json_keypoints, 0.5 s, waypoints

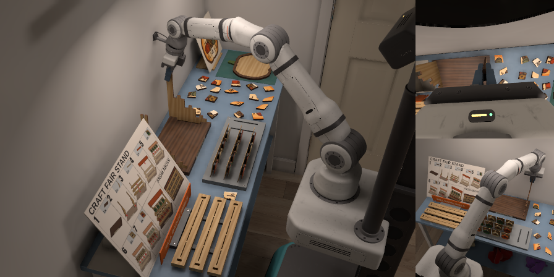R 757 -165 1004, 25 3 -97, 13 -99 1, 6. Camera 1 1181 2010, 31 -69 -65, -92 -40 -1
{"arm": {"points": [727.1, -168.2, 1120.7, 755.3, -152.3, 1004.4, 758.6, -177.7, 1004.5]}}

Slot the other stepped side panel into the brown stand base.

{"arm": {"points": [727.1, -168.1, 1116.6, 755.5, -154.9, 1000.3, 758.1, -174.8, 1000.4]}}
